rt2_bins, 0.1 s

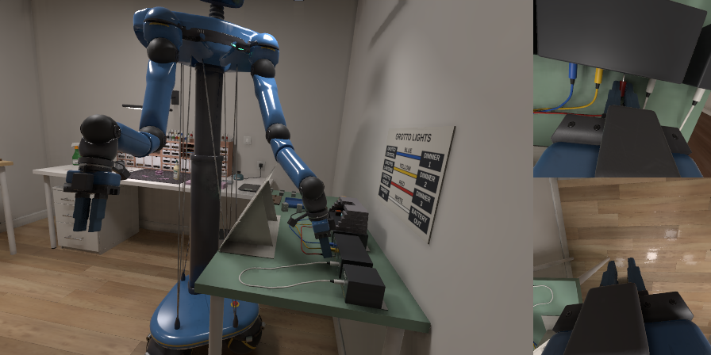R 592 -375 179, 31 -10 -95, -37 -93 -3, 22. L 625 277 41, 17 29 -94, 86 -50 0, 11. Base. Camera 1209 -217 422, -90 39 -20, 39 92 8

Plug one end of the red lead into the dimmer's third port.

0 128 128 128 128 128 128 196 129 129 128 128 128 128 255 128 128 128
